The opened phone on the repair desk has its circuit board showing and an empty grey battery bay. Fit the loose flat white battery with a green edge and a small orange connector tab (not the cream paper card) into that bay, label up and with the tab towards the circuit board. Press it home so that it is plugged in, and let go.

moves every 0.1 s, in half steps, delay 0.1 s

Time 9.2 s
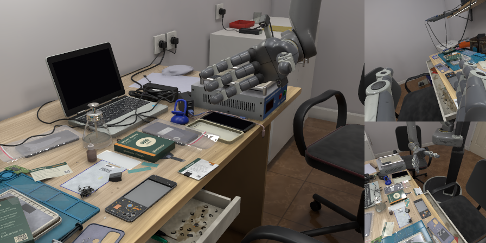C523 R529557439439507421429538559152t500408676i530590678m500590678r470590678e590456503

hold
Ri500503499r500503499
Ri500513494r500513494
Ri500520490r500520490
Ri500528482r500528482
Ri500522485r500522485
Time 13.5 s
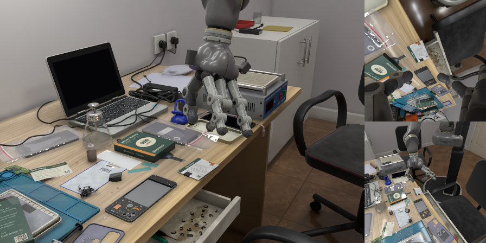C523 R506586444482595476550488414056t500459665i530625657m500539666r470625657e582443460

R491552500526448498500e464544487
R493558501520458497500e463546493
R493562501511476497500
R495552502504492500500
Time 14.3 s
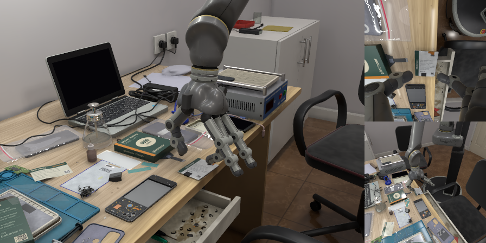C523 R503605445490599488578500437056t500459665i530625657m500539666r470625657e570458459

hold
hold
R500502500
R504508502
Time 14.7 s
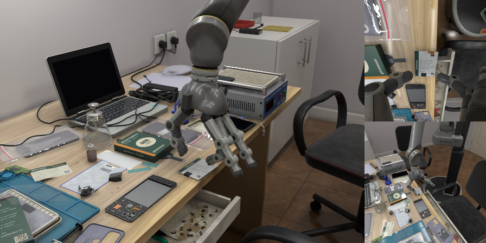C523 R503605445490599488578500437056t500459665i530625657m500539666r470625657e570458459

R506518501
R506530501500502500500
R503538499
R500532500
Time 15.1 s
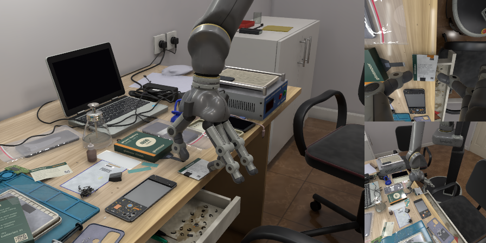C523 R504610445490599488577500437056t500459665i530625657m500539666r470625657e568461459

R502520501
R504514500
Rt500500499m500496494
Rt500504495m500495494
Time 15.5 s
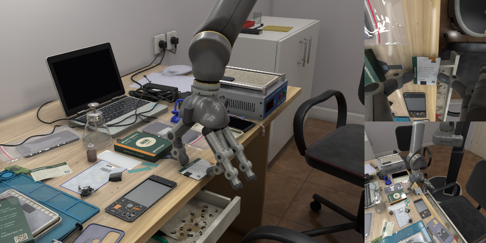C523 R504613445489599489577502437054t500461663i530625657m500539666r470625657e567463459

hold
Rm500501500
hold
R503504499t500499504i500499501m500497500r500499501
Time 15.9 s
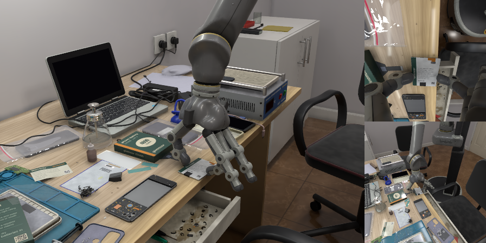C523 R504614445490599488577501437050t500462658i530625657m500536661r470625657e567464459

Rt500501504i500493506m500493498r500493506
hold
Rt500502502i500492506r500493506
R501506498498500499500i500492506r500492506
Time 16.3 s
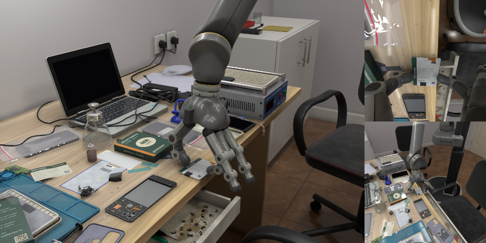C523 R504614445490599488577501436051t500462661i530619662m500536661r470619662e567464459

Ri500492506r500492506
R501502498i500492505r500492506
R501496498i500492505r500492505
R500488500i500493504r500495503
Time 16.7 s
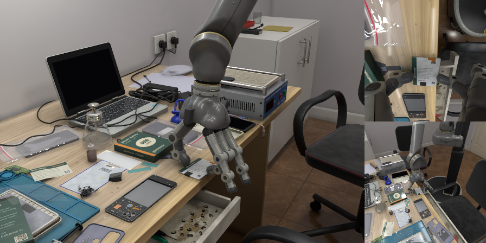C523 R504613445490599488577501436050t500462662i530609669m500536661r470611668e567464460

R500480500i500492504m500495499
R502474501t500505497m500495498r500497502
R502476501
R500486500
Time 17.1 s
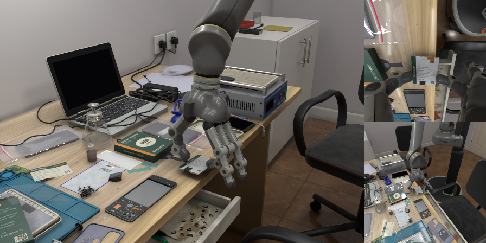C523 R505609445490599488577500437050t500461662i530601673m500534661r470606671e568461460

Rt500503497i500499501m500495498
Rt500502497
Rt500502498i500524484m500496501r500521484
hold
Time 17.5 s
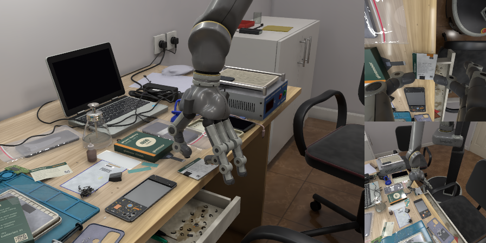C523 R504608445490599488577500437039t500466658i530601673m500528658r470604672e569460460

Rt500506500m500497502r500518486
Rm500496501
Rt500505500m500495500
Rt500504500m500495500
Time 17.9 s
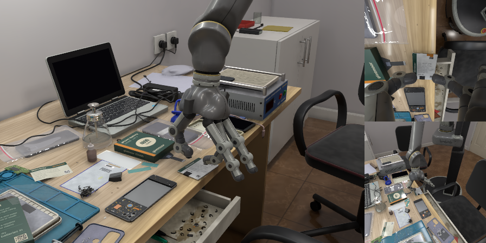C523 R504608445490599488577500437030t500470658i530624658m500524660r470624657e569460460

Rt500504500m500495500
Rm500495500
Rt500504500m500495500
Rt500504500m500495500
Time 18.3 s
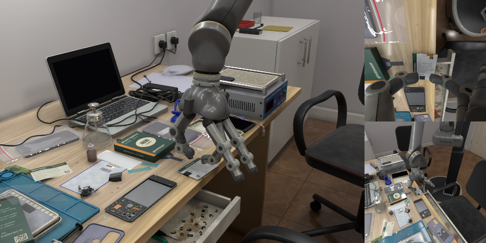C523 R504608445490599488577500437021t500474658i530624657m500518660r470624657e569460460

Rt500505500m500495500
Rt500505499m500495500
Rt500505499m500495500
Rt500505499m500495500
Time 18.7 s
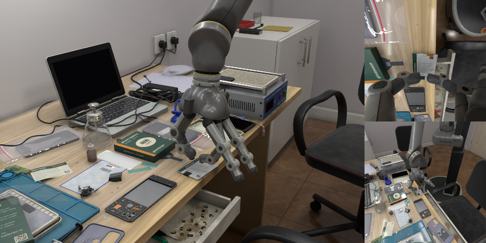C523 R504608445490599488577500437010t500479658i530624657m500513660r470624657e569460460

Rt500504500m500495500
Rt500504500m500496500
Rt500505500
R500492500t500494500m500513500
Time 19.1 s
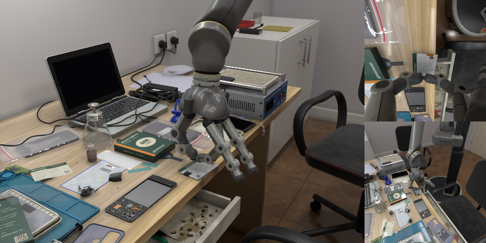C523 R504608445490599488577500437001t500483658i530624657m500508660r470624657e569460460

R500482500t500485500m500522500
R502480501t500478503m500529505
Rt500480506m500522507
hold
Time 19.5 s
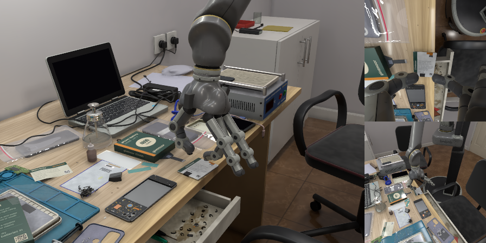C523 R504605445490599488577500436037t500470660i530624657m500530663r470624657e570458460

Rt500493503
hold
Rm500501500
hold
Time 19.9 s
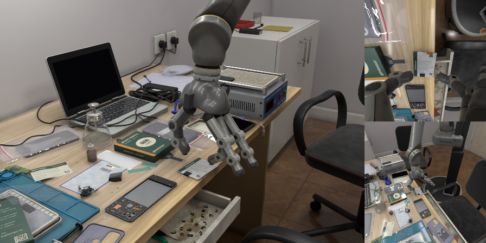C523 R504605445490599488577500437055t500460664i530624657m500538667r470624657e570458460

R500504500
R498514499t500499500
R497526501500502500500
R499538502
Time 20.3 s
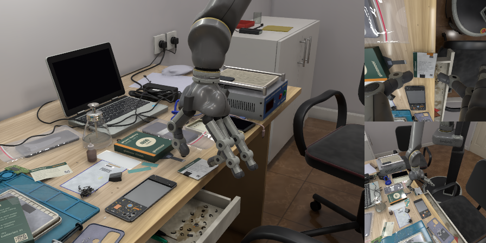C523 R504607445490599488577500436056t500459664i530624657m500539667r470624657e570459460

R500538500
R500528500
R503516499
Rt500498502
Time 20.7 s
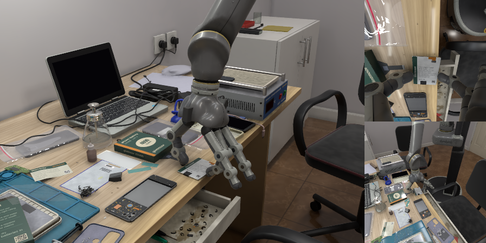C523 R504613445489599488577501436055t500461663i530624657m500539667r470624657e567464460

Rt500503496
hold
Rt500504496
hold
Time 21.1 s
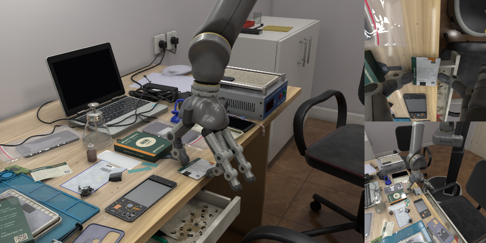C523 R504614445489599489577501436053t500462659i530624657m500539667r470624657e567464460

hold
hold
Rt500499504i500499501m500495499r500499501
Rt500501504i500493506m500492499r500493506
hold
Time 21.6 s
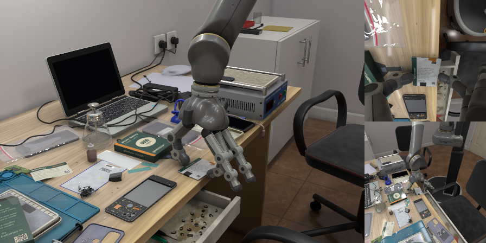C523 R504614445490599488577500436054t500463658i530624657m500540667r470624657e567464461

Ri500492506r500492506
Rt500502501i500492506m500494498r500492506
Ri500492506r500492506
R501506498i500492505r500492505
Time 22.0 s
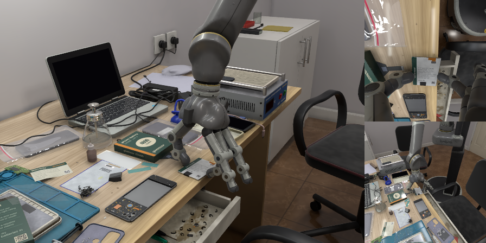C523 R504614445489599488577501436052t500463661i530615665m500539667r470616664e567464460

R501500498i500492505r500492505
R501494498r500492505
R501486498t500502500i500494504r500492504
R502478501
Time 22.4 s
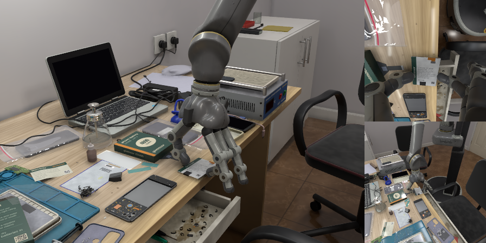C523 R504613445490599488577500436052t500462662i530606671m500538666r470606670e567463460

R502472501
R500478500t500504498i500499500m500497499r500499501
hold
R500498500
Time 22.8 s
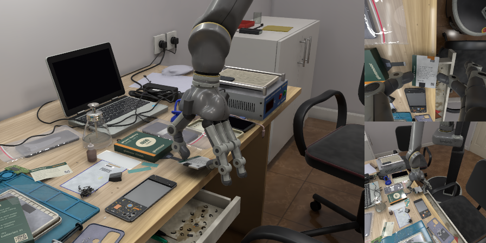C523 R504608445490599488577500436051t500462662i530602673m500537666r470600673e569460461

Rt500503499i500498501
hold
R500492500t500501500i500499500m500498500
R500480500t500501500i500501499m500499500
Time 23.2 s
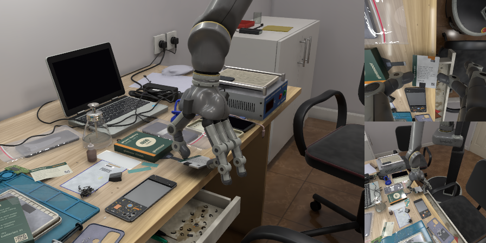C523 R504608445490599488577500436052t500462661i530601674m500538666r470600674e569460461

R500478500t500499501m500501502
Rt500498502i500512493m500502501r500511493
Rt500497502i500514491r500516490
R500500500i500515490r500519488
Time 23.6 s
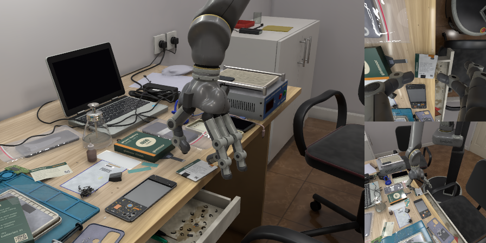C523 R504605445490599488577500436052t500462662i530603672m500538667r470601673e570458461

Ri500512491r500515489
Rt500499501i500509494r500509493
Rt500499501i500507495r500504496
R499506497500502500500i500504496r500503497
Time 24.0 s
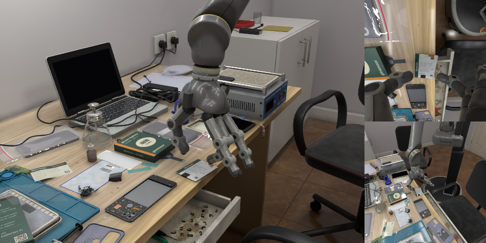C523 R504605445490599488577500436055t500460664i530620661m500538667r470620661e570458461

R498514492502504501500r500505496
R498526492502506501500i500502498e488516480
R498538495500506500500i500503497e484526484
R499540497500504500500i500503497r500504496
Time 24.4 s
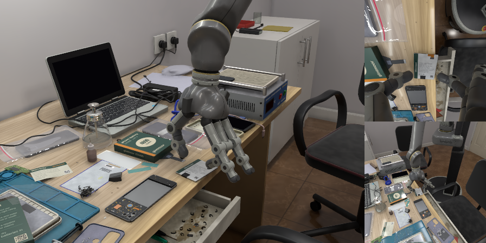C523 R504608444490599489575500434056t500459665i530620661m500538667r470621660e569460458

R500530500i500505496
R503518499500502500500i500503497
Rt500498502r500504496
Rt500503496i500504496m500501500r500503497
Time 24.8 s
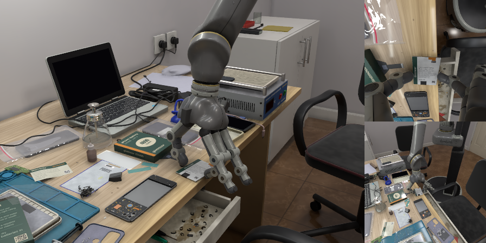C523 R503613444488599490573502432054t500461663i530621660m500539667r470622660e567464457

Rt500503495
hold
Rt500503498
hold
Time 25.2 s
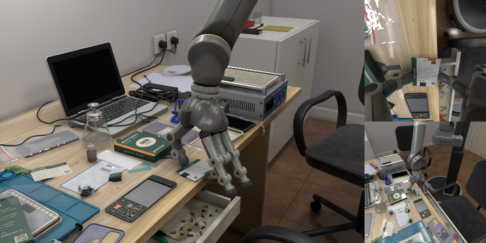C523 R503614444488599490573502432054t500463658i530620661m500540667r470621661e566464457

Rm500499500
Rt500499504i500504497m500495499r500503497
Rt500501504i500500499m500492498r500499500
Ri500496503r500496503
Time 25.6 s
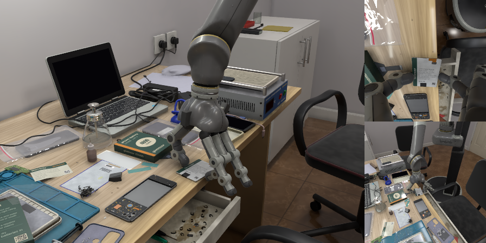C523 R503614444489599489573501432054t500463658i530622660m500540667r470620661e566464457

Ri500492506r500495504
Ri500492506r500497502
Ri500492506r500499501
Ri500492505
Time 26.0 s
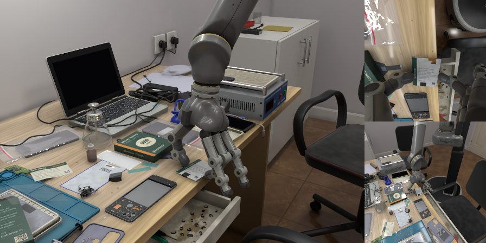C523 R503614444488599490573502432053t500463660i530614666m500539667r470611668e567464457

Ri500492505m500494499r500501499
R502506496i500493504
R502502496i500493504
R501494498
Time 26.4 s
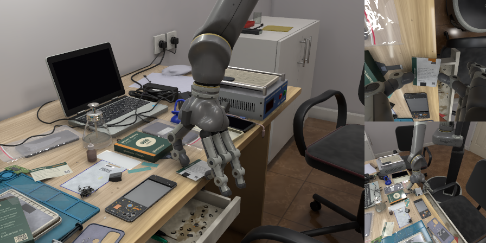C523 R503614444488599490573502431053t500463660i530605671m500539667r470608670e567464456

R501486498
R501478498
R502474501t500503499i500498501r500504497
R502480501
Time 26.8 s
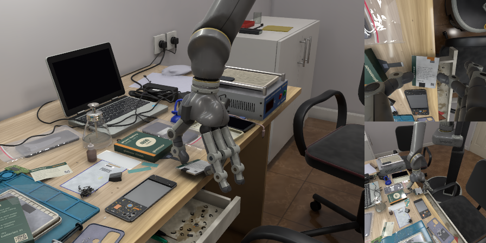C523 R503610443489599489573501432052t500462662i530601673m500537666r470607671e568462457

R500490500t500504498
hold
hold
hold
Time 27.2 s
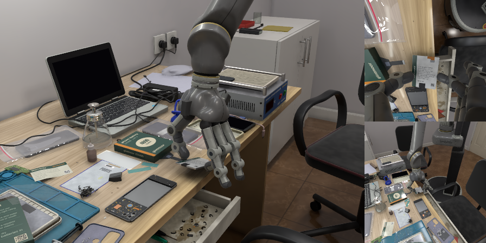C523 R503608443489599489573500432051t500462662i530600674m500537666r470606672e569460457

R494500503t500503499
R485500508500498500500i500501499r500506496
R482506508i500502499m500497499
R483512507r500506496
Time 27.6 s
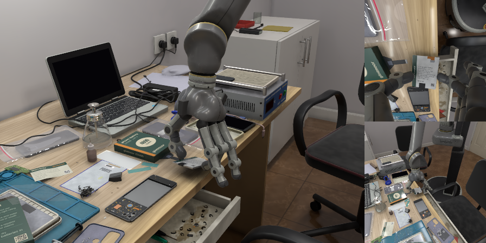C523 R501608444489599489574500432052t500462662i530600674m500537666r470607671e568461458

R491516504i500503499
R495516502i500502499r500503498
R500516500
R500512500
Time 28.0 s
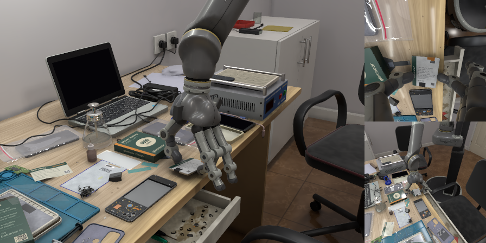C523 R499612445490599489574500432052t500462662i530603672m500538666r470612668e566465459

hold
Rt500502499i500501499m500498500r500501499
Rt500501499i500501500m500499500r500501500
R500500500t500499501i500500501m500500501r500499500
R500498500t500497504i500499501m500502504r500501500
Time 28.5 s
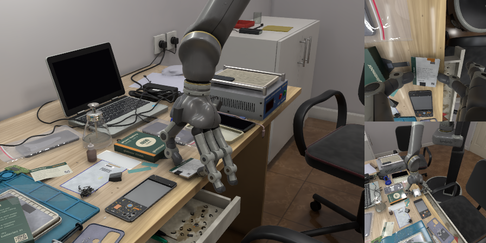C523 R499613445490599489574500432052t500462662i530604672m500538665r470612668e566466459

R500494500t500499504m500502505
R500492500i500499500r500498502
R501494498m500502503r500498502
Rr500499501
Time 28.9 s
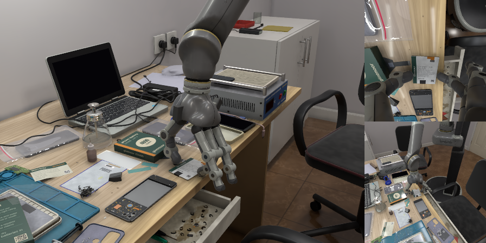C523 R499612445490599489574500432055t500460665i530603673m500539670r470612667e566465459

R500498500t500499501i500502499m500501500r500502499
Ri500505497m500500499r500505497
Rt500497501i500509494r500507495
Ri500514491r500508494
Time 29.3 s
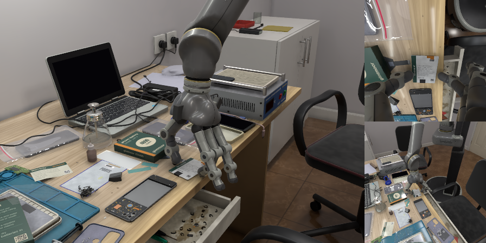C523 R499611445489599489574500432057t500460667i530605671m500540670r470612667e566465459

Ri500514490m500501500r500506495
R502500501t500500497i500513490m500499497r500508493
R502506501t500502499i500506495m500497500r500506495
R501512503498498499500t500501497i500505495m500499497r500506494
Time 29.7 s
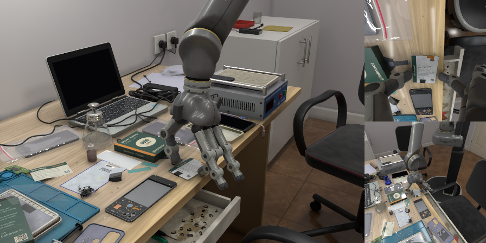C523 R499611445489599489574500432059t500458667i530619662m500540669r470619662e566465459

R499514502t500502500i500502498m500497500r500503497
R500516500t500503500i500497503m500495499r500497502
R504516497t500502500i500492506r500492506
Rm500495499
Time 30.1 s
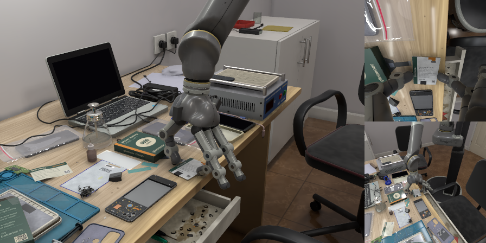C523 R499612446489599489574500433054t500460664i530623658m500538667r470623658e566466460

Rt500503500i500492506r500492506
R503514499t500503500i500492505m500496499r500492505
Rt500502500i500492505m500497499r500492505
Ri500492505r500492505
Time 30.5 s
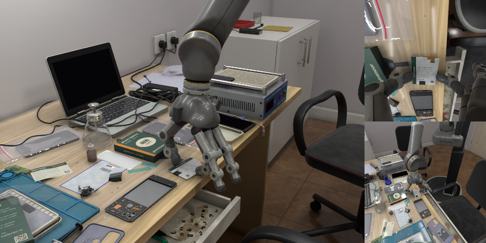C523 R499613446489599489574500433050t500461663i530613666m500535666r470613666e566466459

R504506497t500502500i500493504m500498499
R504500497t500503499i500494504r500495503
R503492499i500494504m500498499r500495503
R503482499m500498499r500495503
